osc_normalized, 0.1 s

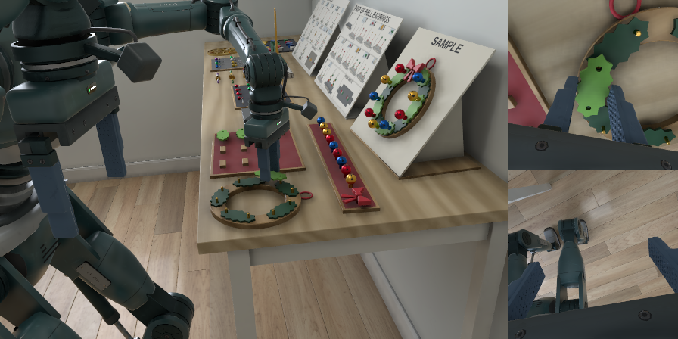R 281 -289 1044, 0 0 -100, 0 -100 0, 110. L 414 168 842, 0 0 -100, -36 -93 0, 33. Base. Camera 503 -670 1253, -13 89 -43, 99 11 -7

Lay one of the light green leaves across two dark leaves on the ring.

[0.000, 0.000, 0.000, 0.000, 0.000, 0.000, -1.00, 0.001, -0.002, -0.012, 0.000, 0.000, 0.000, 0.55, 0.000, 0.000, 0.000]
